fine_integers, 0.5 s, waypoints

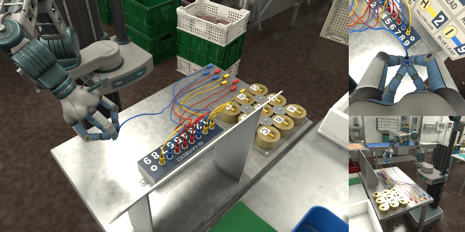R 520 -241 163, 43 32 -84, 16 -95 -28, 9, tips 0 -18 156, 19 0 155, 0 10 151, -9 0 151. Base. Camera 1009 -427 717, -53 46 -71, 66 75 -1
52040,-24082,16294,-27428,-1362,-6709,873,0,-1752,15573,1896,0,15535,0,1021,15149,-939,0,15139,0,0,0

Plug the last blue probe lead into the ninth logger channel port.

57166,-20553,11808,-25367,62,-6942,0,0,-763,15044,129,0,14569,0,139,14644,-209,0,14688,2,-1,-2
